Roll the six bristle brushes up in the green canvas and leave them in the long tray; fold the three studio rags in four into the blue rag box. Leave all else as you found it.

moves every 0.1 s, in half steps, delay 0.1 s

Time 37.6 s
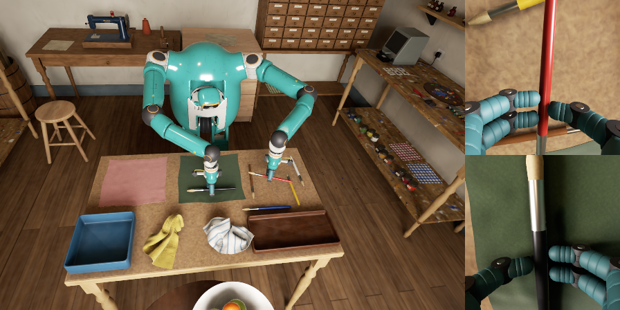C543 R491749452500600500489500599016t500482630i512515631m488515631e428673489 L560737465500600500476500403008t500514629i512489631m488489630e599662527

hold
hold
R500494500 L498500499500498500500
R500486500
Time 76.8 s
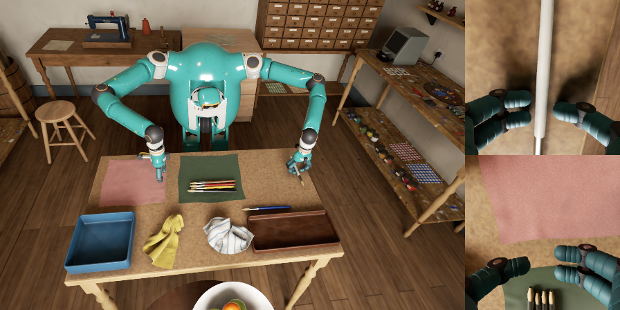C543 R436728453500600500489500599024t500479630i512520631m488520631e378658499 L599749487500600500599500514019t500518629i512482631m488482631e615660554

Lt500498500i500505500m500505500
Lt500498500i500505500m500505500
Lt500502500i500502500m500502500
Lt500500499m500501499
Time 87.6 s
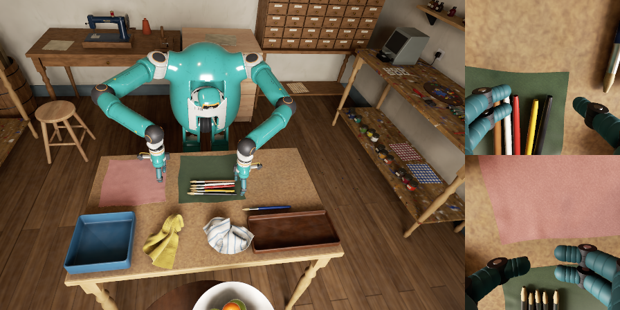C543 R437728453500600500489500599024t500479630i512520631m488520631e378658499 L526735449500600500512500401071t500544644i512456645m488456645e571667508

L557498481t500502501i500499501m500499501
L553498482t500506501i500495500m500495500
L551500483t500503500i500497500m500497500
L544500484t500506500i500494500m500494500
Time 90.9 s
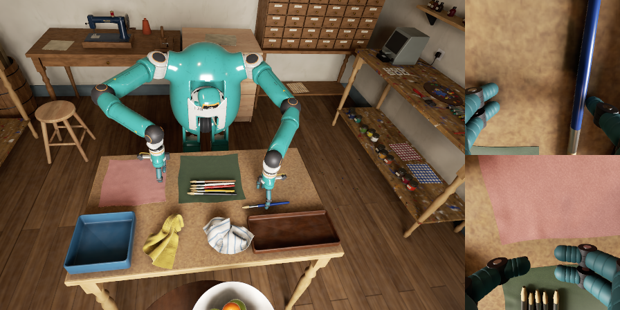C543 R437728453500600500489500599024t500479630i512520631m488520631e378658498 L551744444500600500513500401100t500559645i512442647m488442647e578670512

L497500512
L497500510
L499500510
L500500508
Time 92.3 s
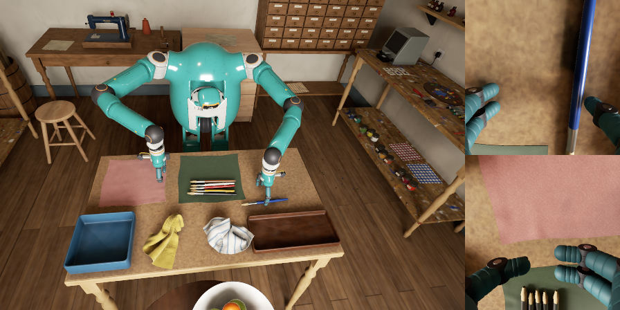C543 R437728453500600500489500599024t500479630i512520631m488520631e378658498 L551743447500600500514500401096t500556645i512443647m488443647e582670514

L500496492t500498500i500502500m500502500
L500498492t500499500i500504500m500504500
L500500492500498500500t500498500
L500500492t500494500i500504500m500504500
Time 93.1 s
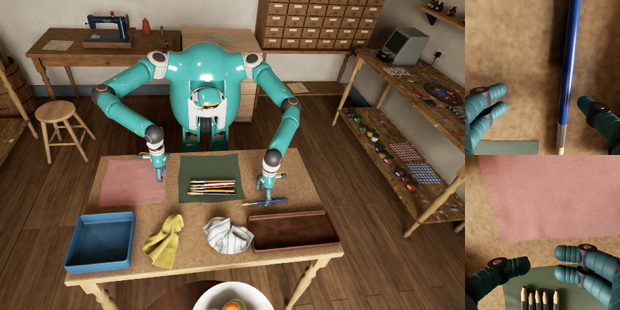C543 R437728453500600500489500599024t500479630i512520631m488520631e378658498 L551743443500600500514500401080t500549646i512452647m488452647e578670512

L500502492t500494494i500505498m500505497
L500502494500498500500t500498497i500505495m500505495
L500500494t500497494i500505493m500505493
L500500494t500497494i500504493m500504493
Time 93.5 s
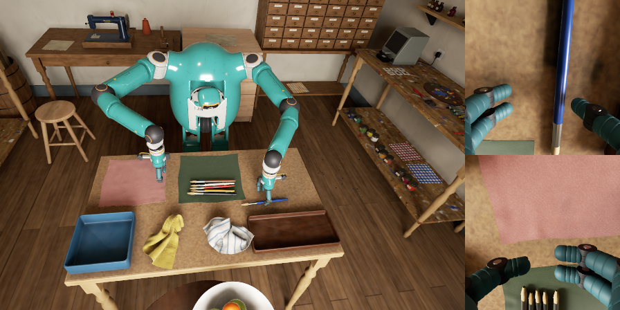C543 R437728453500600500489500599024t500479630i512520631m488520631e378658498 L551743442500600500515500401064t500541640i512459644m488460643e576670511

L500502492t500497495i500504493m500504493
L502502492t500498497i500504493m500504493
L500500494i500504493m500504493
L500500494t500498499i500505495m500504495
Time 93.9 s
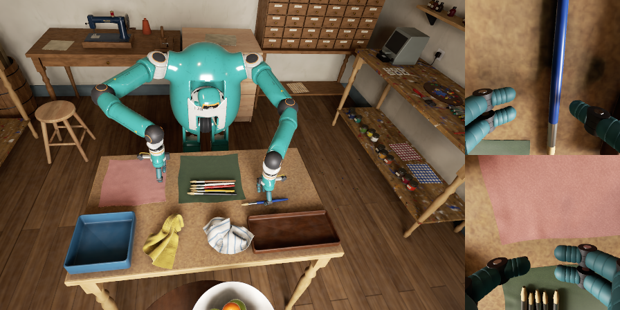C543 R436728453500600500489500599024t500479630i512520631m488520631e378658498 L551743440500600500515500401055t500537634i512465636m488465635e575670510

L500500494t500503505i500505497m500505497
L500502492501498498500t500501504i500501500m500501500
L500502492t500497500i500502499m500503499
L500500494t500492493i500505500m500505500
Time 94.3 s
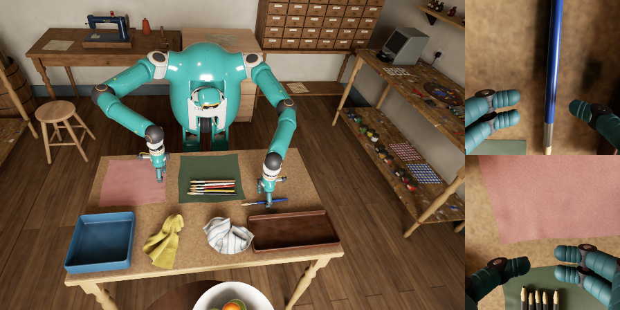C543 R437728453500600500489500599024t500479630i512520631m488520631e378658498 L551743438500600500516500401051t500538637i512469631m488469631e572670509

L500500494t500488493
L500500492t500489495i500505500m500505500
L500502492i500505500m500505500
L500500494t500495499i500505500m500505500
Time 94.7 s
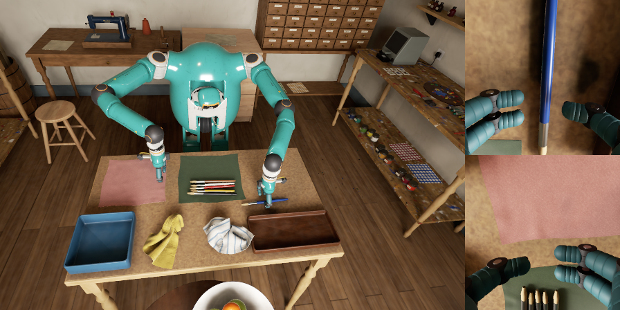C543 R437728453500600500489500599024t500479630i512520631m488520631e378658498 L551743437500600500516500401036t500527630i512474631m488474630e570670508

L499500496t500498500m500504500
Li500503500
Lt500502500m500501500
Lt500500499i500503499m500503499
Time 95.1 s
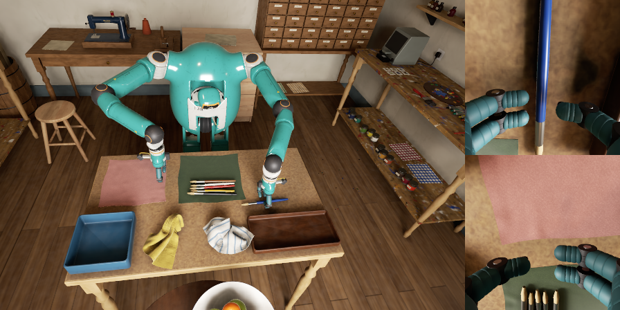C543 R437728453500600500489500599024t500479630i512520631m488520631e378658498 L551743436500600500516500401026t500522629i512479631m488479630e569670507

L500502500t500501500i500501500m500501500
L500508500t500498499i500502499m500502499
L499512502t500499500i500499500m500499500
L500514500
L500514500m500499501
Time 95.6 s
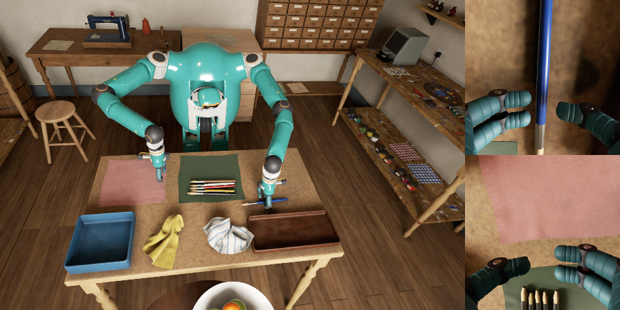C543 R437728453500600500489500599024t500479630i512520631m488520631e378658498 L551745436500600500516500401025t500522629i512481630m488480630e568671507

L500514500t500500501
L500514500
L500514500
L500514500
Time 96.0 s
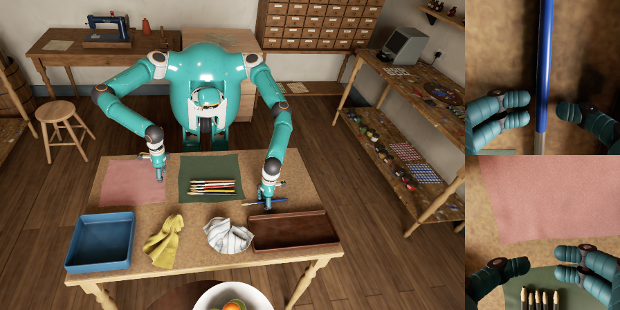C543 R437728453500600500489500599024t500479630i512520631m488520631e378658498 L551748436500600500516500401026t500522630i512480630m488480631e567673507

hold
L499506502
hold
Lt500495500i500504500m500505500
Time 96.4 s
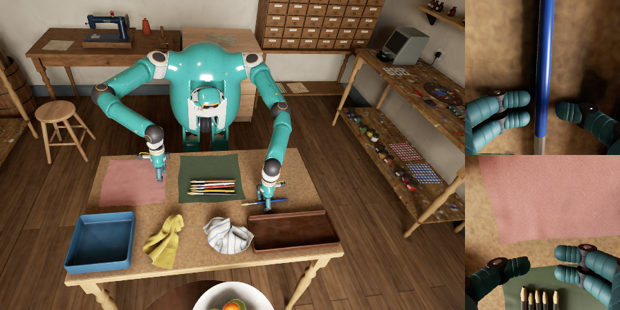C543 R436728453500600500489500599024t500479630i512520631m488520631e378658499 L551749436500600500516500401025t500522629i512480630m488480630e567673507

hold
hold
Lt500497501i500504501m500504501
Li500504501m500504501
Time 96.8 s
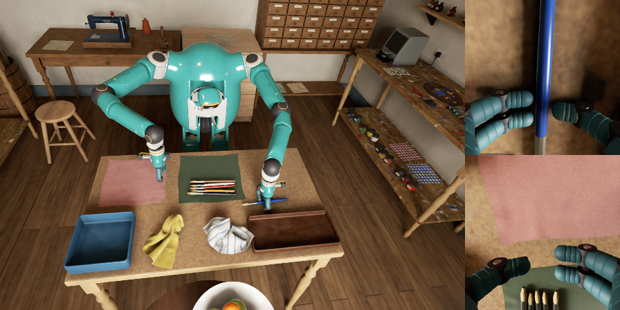C543 R436728453500600500489500599024t500479630i512520631m488520631e378658498 L551749436500600500516500401017t500518629i512483630m488484630e567673507

L502506501t500498501i500504501m500504501
Lt500499500i500505500m500505500
Lt500501500i500501500m500501500
Lt500499499i500501499m500501499
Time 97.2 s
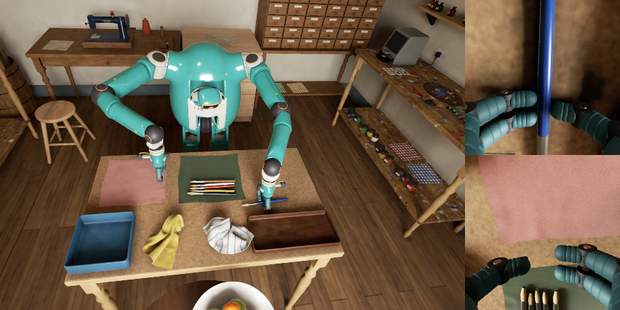C543 R436728453500600500489500599024t500479630i512520631m488520631e378658498 L551749436500600500516500401013t500517629i512487630m488488631e567673507

Lt500497498i500501499m500501499
Lm500502499
Li500502500
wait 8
L502500501
L502496501
L500490500
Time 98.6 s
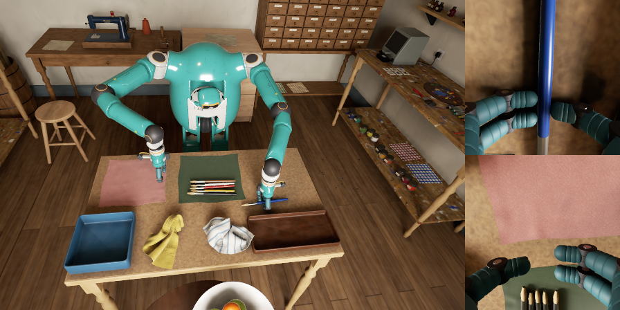C543 R436728453500600500489500599024t500479630i512520631m488520631e378658498 L551749436500600500516500401012t500516629i512487630m488487630e567673507

L498484499
L499482502i500502499m500503499
L499482502
L499484502t500497500
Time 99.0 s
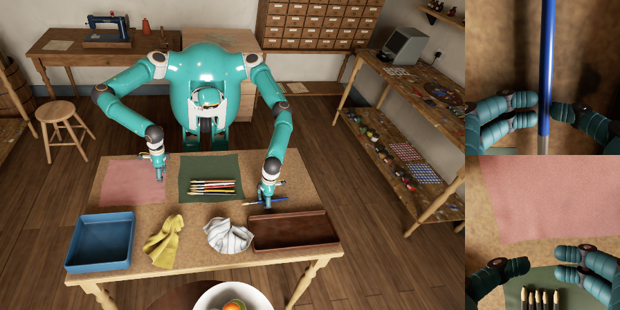C543 R437728453500600500489500599024t500479630i512520631m488520631e378658498 L551746436501600500516500401011t500516628i512487630m488488630e568672507

L498486501
L492488506i500503499
L485490510
L473490515
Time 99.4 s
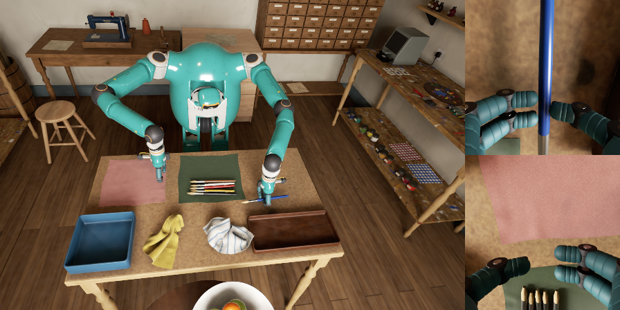C543 R437728453500600500489500599024t500479630i512520631m488520631e378658499 L550743437500600500516500401011t500515629i512487630m488488630e570670508

L461490520500502500500
L451490525
L444492530499502502500
L439492532501504502500
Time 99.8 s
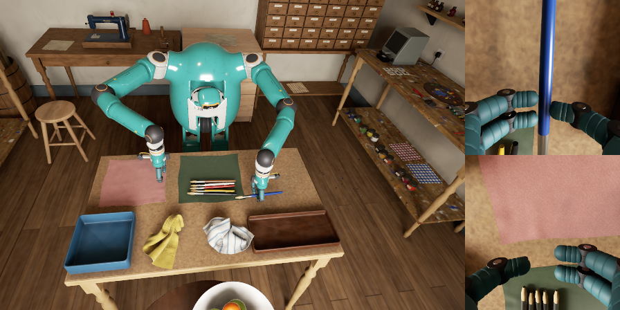C543 R437728453500600500489500599024t500479630i512520631m488520631e378658499 L542740441501600500515500401010t500515630i512488630m488488630e573669509

L434492533502504501500
L432492533
L434494533500502500500
L441496531
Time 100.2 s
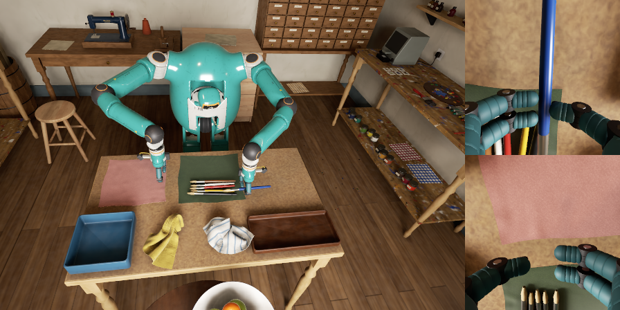C543 R437728453500600500489500599024t500479630i512520631m488520631e378658498 L528739449500600500513500401010t500515630i512488630m488488630e572668508

L446498530502504501500
L449500527
L449502527
L451502527500502500500
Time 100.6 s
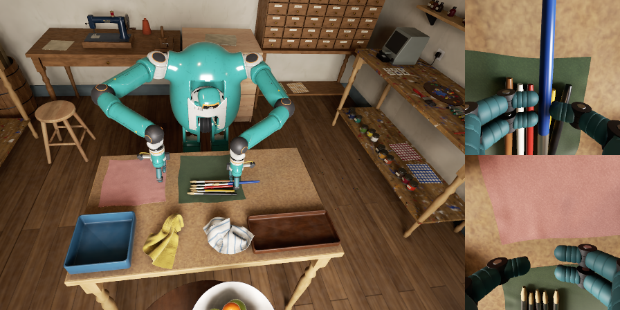C543 R437728453500600500489500599024t500479630i512520631m488520631e378658498 L516738455500600500511500401010t500515630i512488630m488488630e569668507

L448504529
L448506529500502500500
L450506529
L452506528501502502500
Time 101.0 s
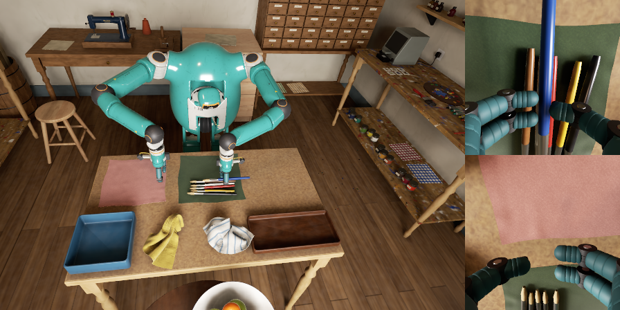C543 R437728453500600500489500599024t500479630i512520631m488520631e378658498 L505739462500600500510500400010t500515630i512488630m488488630e565669506

L455508527
L460510522500502500500
L468508518
L475506514
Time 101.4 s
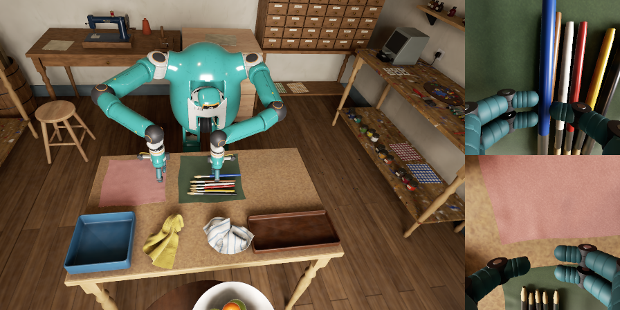C543 R437728453500600500489500599024t500479630i512520631m488520631e378658498 L496741467500600500508500400010t500515630i512488630m488488630e560671504

L480508511
L488510507
L494510505
L497510503
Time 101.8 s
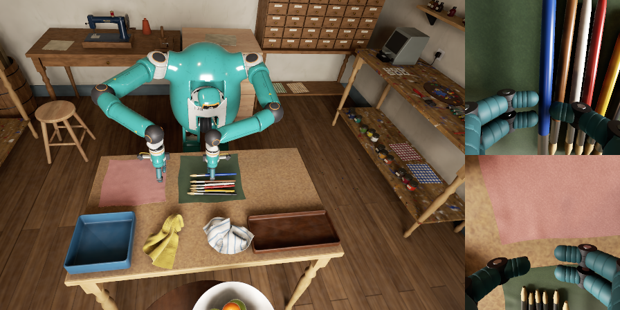C543 R437728453500600500489500599024t500479630i512520631m488520631e378658498 L491742470500600500508500400010t500515630i512488630m488488630e558672504

L498512501t500496498m500502500
L498510501
L498508501
hold
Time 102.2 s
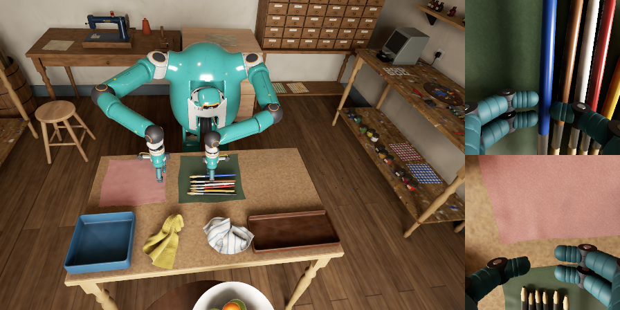C543 R437728453500600500489500599024t500479630i512520631m488520631e378658498 L491745470500600500508500400010t500515630i512488630m488488631e557674504

L500502500
hold
hold
L501500496
L502502494t500498498i500502499
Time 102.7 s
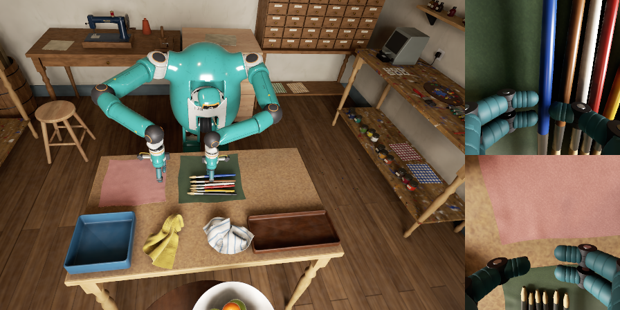C543 R437728453500600500489500599024t500479630i512520631m488520631e378658498 L491745470500600500508500400010t500515629i512488630m488488631e557674504

Lt500499500i500501500m500501500
Lt500501500i500499500m500499500
Lt500502500i500498500m500498500
Lt500503500i500496500m500496500
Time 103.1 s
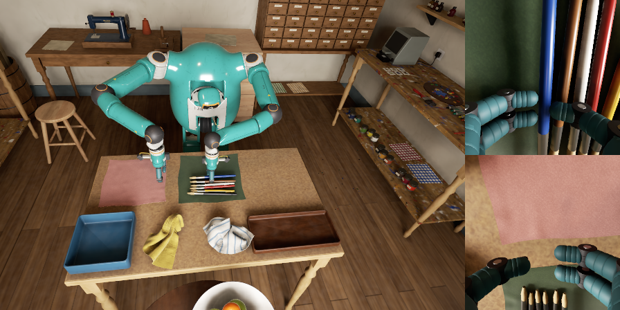C543 R437728453500600500489500599024t500479630i512520631m488520631e378658498 L491746470500600500508500400012t500516630i512487631m488487631e556674504

Lt500505500i500495500m500495500
Lt500506501i500494500m500493500
Lt500506501
Lt500505501i500497500
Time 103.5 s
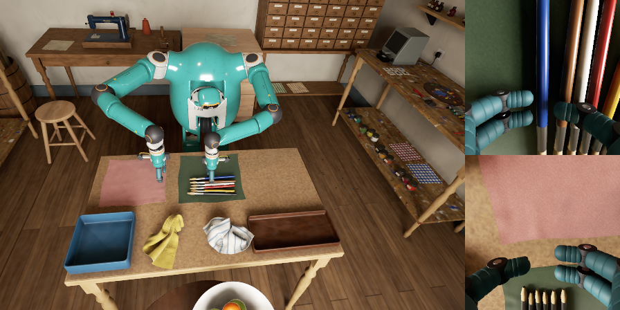C543 R437728453500600500489500599024t500479630i512520631m488520631e378658498 L491745470500600500508500400022t500521630i512482631m488482631e557674504

Lt500504500
hold
Lt500501500
hold
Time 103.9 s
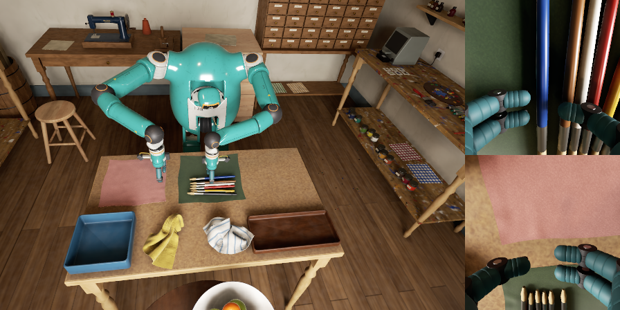C543 R437728453500600500489500599024t500479630i512520631m488520631e378658498 L491745470500600500508500400028t500525630i512480631m488479631e557674504

hold
Lt500499500
hold
Lt500499500
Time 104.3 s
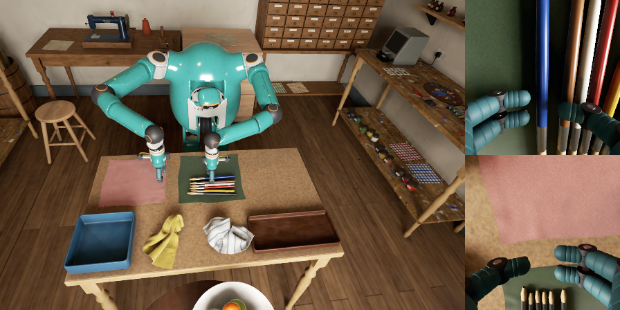C543 R437728453500600500489500599024t500479630i512520631m488520631e378658498 L491745470500600500508500400027t500524629i512480631m488479631e557674504

Lt500499500
Lt500499500
Lt500499500
hold
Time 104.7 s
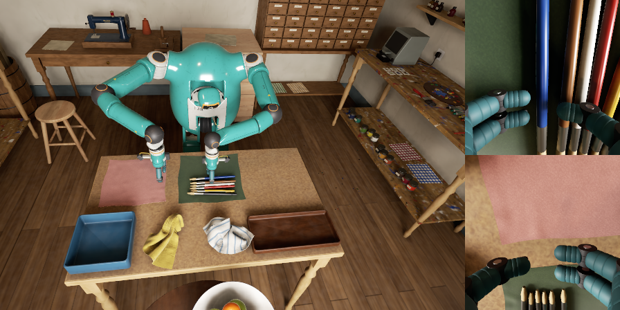C543 R437728453500600500489500599024t500479630i512520631m488520631e378658498 L491746470500600500508500400026t500523629i512480631m488479631e557674504

R502500501 L500498500
R508502500 L500492500
R516502502 L501486498t500499500
R524504503 L503482497
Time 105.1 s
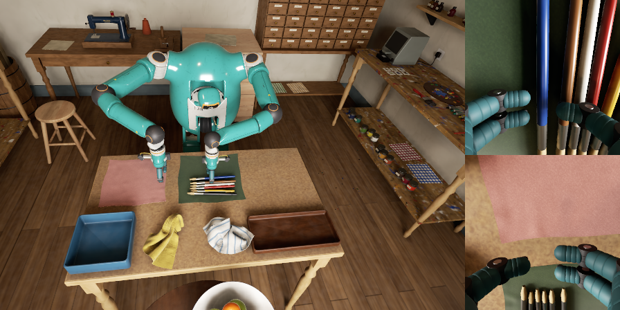C543 R438728453500600500489500599024t500479630i512520631m488520631e378658498 L491744470500600500508500400026t500522629i512480631m488479631e557674504

R528504504 L502480499
R530504504 L504480499
R532504505 L505482497
R536506504 L510486495
